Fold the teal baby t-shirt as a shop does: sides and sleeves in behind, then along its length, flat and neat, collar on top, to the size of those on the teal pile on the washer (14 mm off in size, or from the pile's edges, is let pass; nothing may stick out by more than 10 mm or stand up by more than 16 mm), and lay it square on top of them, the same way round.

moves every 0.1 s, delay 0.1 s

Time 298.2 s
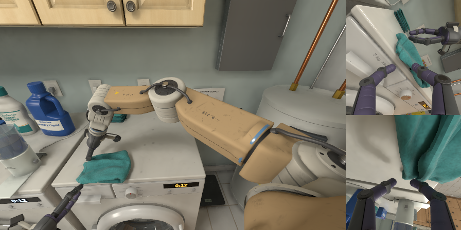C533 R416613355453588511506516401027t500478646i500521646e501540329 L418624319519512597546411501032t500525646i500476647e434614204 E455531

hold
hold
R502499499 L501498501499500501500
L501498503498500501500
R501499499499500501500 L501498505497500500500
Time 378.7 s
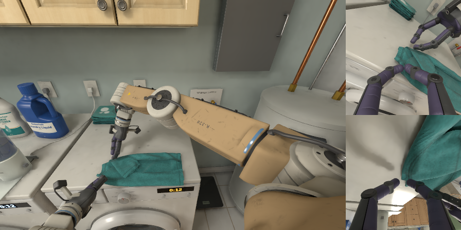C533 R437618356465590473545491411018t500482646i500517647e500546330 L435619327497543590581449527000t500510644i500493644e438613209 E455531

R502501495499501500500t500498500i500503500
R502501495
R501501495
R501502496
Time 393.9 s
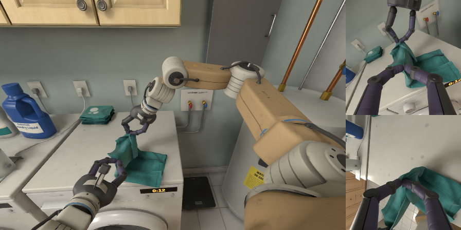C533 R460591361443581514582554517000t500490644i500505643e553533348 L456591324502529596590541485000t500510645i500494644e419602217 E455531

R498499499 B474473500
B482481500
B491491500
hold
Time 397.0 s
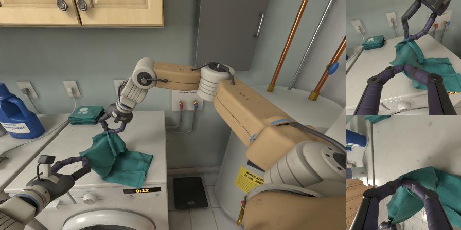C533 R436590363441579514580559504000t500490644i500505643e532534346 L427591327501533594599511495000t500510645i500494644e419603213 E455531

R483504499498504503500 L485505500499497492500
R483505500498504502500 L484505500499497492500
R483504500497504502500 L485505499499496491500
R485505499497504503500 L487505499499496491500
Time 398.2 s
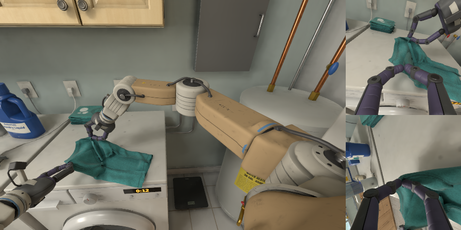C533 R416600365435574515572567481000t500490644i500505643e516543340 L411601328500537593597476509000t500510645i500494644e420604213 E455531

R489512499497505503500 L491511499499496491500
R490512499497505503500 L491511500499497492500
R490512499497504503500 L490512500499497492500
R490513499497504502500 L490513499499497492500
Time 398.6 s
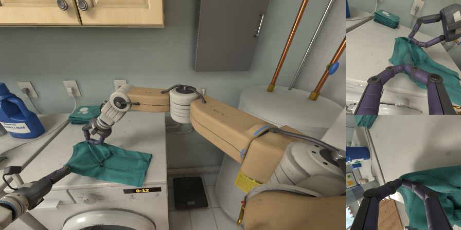C533 R411606365433572516567569473000t500490644i500505643e510549337 L406607329501539592592463514000t500510645i500494644e420604214 E455531

R491513498497504502500 L490514499499496492500
R492514498498504502500 L490515499499496492500
R492514499498504503500 L490516500499497492500
R493514499498504502500 L490518500499497491500
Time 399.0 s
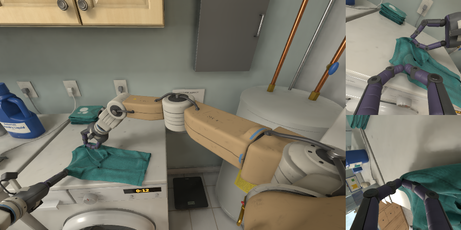C533 R407613365432571516564569466000t500490644i500505643e505553333 L402614329501540592586452520000t500510645i500494644e420604214 E455531

R494513499498504502500 L491517499499497492500
R496508498 L495510499500497495500
R500502498
L501499499500500500500
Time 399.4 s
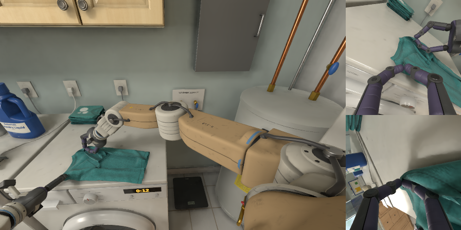C533 R404618366431570517561570462000t500490644i500505643e503556330 L399620329502540591580444523000t500510645i500494644e421604214 E455531

hold
hold
hold
hold
R503498498 L501498499
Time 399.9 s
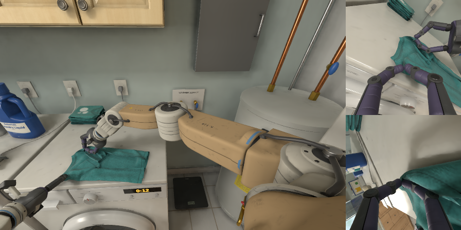C533 R404618366431570518561570462000t500490644i500505643e503556330 L399620329502541591580445523000t500510645i500494644e421603214 E455531

R504498498 L502497499
R504498498
hold
hold
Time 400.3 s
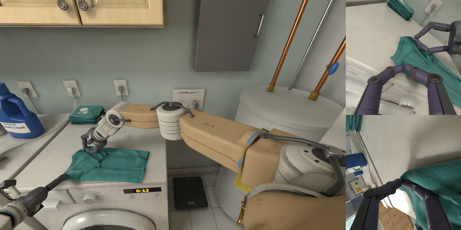C533 R404618366431570518561570462000t500490644i500505643e504556331 L399620329502541591580445523000t500510645i500494644e421604214 E455531

R501499498499500500500 L500500499
R500501498 L499502499
R499502498 L499502499
R499502498500500501500 L499502498
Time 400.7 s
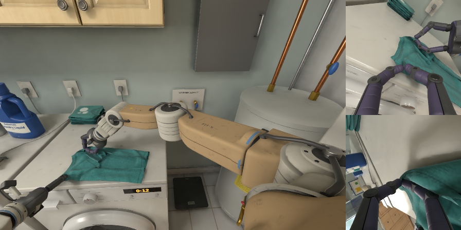C533 R404619366431570517561569461000t500490644i500505643e502557330 L399621329502541591580445523000t500510645i500494644e421603214 E455531

R499501497 L499502498
R500501497 L500502499t500484492
L502498498t500489495i500514493
L505494497t500500499i500500499
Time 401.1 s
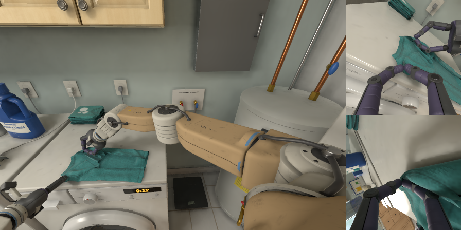C533 R403620365430570517560570461000t500490644i500505643e501558329 L399622329502541591580445523000t500510645i500494644e421604214 E455531

L504494497t500507501i500490503
L503496497t500509501i500487503
L500496496t500509502i500487503
L498495494
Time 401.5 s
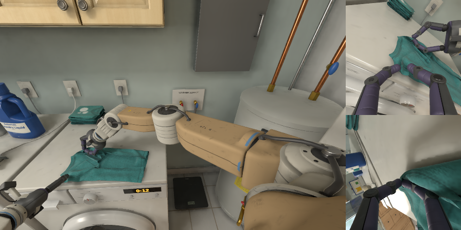C533 R403620365430569517560570461000t500490644i500505643e501558329 L400620328502541591580445523016t500517646i500485646e421604214 E455531

L496493492i500497500
L497490491t500501500
L500485493499502503500
L505481496498504505500i500499500
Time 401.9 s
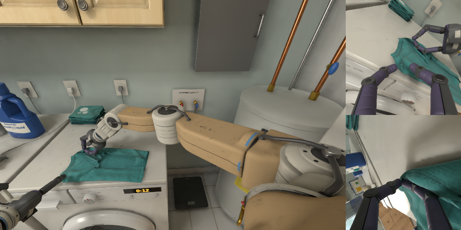C533 R403620365430569517560570461000t500490644i500505643e501558329 L398617325502541591581446522024t500521646i500480647e420604212 E455531

L508480498497505507500e489491505
L510483499497505507500e490491505
L510486499498504507500
L512490499498504506500
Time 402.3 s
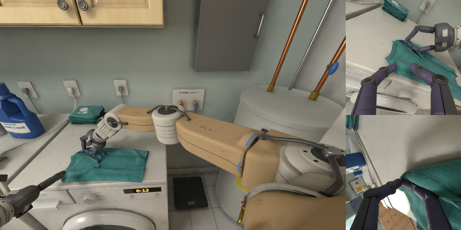C533 R403620365430569517560570461000t500490644i500505643e501558329 L402610325504545589587455519025t500521646i500479647e417602213 E455531

L514492501497505506500
L516493504498505506500
L518494506498504506500
L520495508498504505500
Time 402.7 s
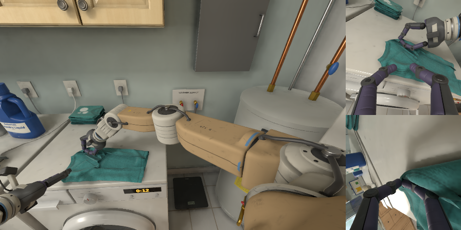C533 R403620365430569517560570461000t500490644i500505643e501558329 L407608326505547588591463515025t500521646i500479647e417601215 E455531

L522495511498504506500
L523496513498504506500
L525497515497504506500
L524497514498504505500
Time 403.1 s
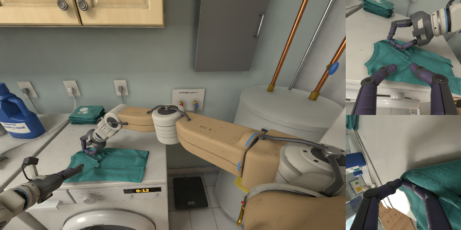C533 R403620365430569517560570461000t500490644i500505643e501558329 L417607332506551586595472510025t500521646i500479647e420598221 E455531

L517498509499502503500
hold
hold
hold
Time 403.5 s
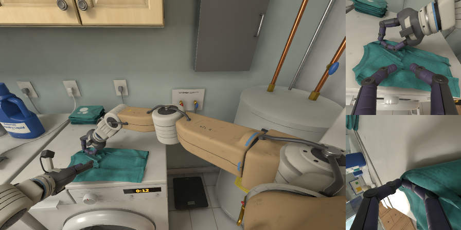C533 R403620365430569517560570461000t500490644i500505643e501558329 L421607334506552585596474509025t500521646i500479647e421597223 E455531

R502499498
hold
R501496498t500513493i500483491 L503499498500502503500t500499500i500501500
R499491499t500506497i500493497 L508500497500504507500
R499488500t500496501i500508503 L512500497500506509500t500497499i500504499
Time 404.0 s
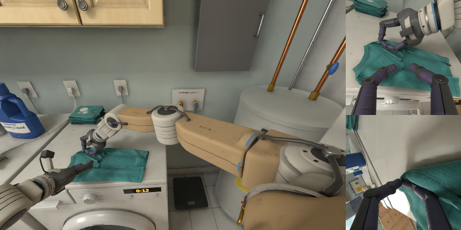C533 R403620366430569517560570461000t500490644i500505643e500558328 L422607334506552585597476508025t500521646i500479647e421597223 E455531

R500489500t500493502i500513504 L513501497500507510500t500499500i500501500
R501491499t500490502i500516504 L513501497500507510500t500497499i500503499
R501490498t500494501i500509502 L513501496500507510500t500500501i500500501
R501486497t500497500i500504500 L513500496500507510500t500498499i500503499e494497500
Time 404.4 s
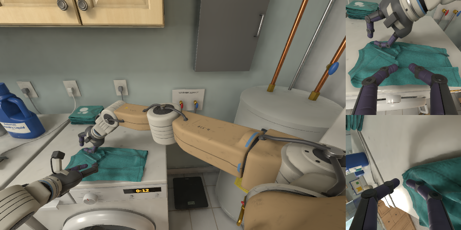C533 R401616367430570517560570461020t500481646i500518647e498555326 L427608333506553584600491498019t500518646i500482646e421598222 E455531

R502482498 L513501497500507510500t500495498i500507498
R505481497502497498500 L513501497500507511500t500499500i500501500
R508483495506492495500 L513501497500507511500
R510486493510489492500 L513501496500507510500t500500501i500500501
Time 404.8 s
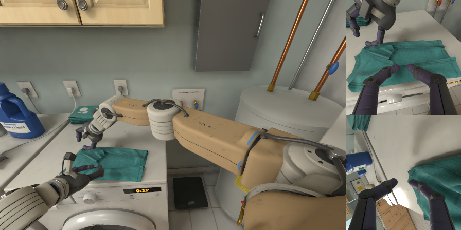C533 R401610367430570517561570463023t500480646i500519647e498551327 L432609332507554584599505489012t500515645i500486645e419597222 E455531

R510488493511488491500 L513501496500507510500t500501501i500499501
R510489493511488491500 L513501497500506510500t500500501i500500501
R510490493511488492500 L512501497500506510500t500501500
R510491492511487492500 L513501497500507510500t500499500i500501500
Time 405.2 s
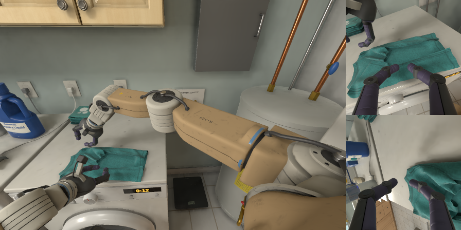C533 R405605365437576516575565487023t500480646i500520647e498544327 L438610331506555583595521479016t500517647i500484647e418597222 E455531

R510493493511487491500 L513501497500507511500
R510494492511487491500 L513501497500507511500t500498500i500501500
R510495492511488492500 L513501496500507510500
R510497492511488492500 L511501497500505507500i500501500
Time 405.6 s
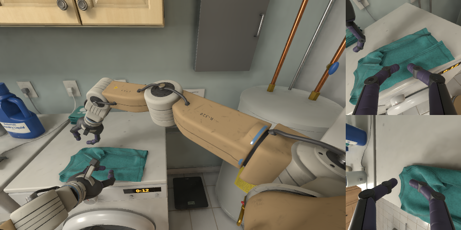C533 R408603363443580517582557509023t500480646i500520647e498540327 L442611330506556583589534471014t500516646i500485647e418596222 E455531

R510499492511488491500 L506499498500503504500
R509499492511487491500
R509499491511487491500
R510500492511488492500 L500499499
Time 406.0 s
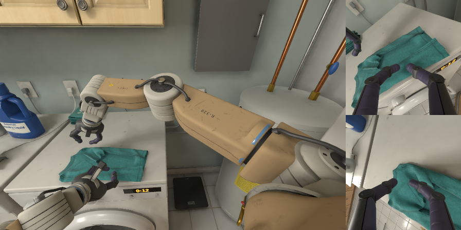C533 R411603360449584521584543532023t500480646i500520647e498536326 L445612330506556582585540466013t500515646i500485647e418595223 E455531

R510501492511488492500
R509501492511488492500
R509501491511488491500
R509502491511488491500
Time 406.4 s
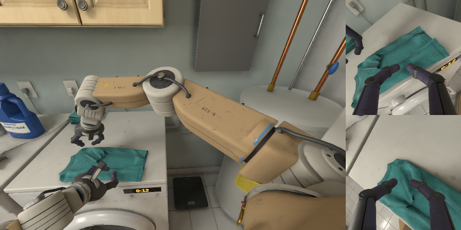C533 R414603358455586526581527552023t500480646i500520647e498533326 L445612330506556582585540466013t500515646i500485647e418595223 E455531

R509503491511487491500
R509505491511487492500
R509505491511488492500
R509506491511488492500
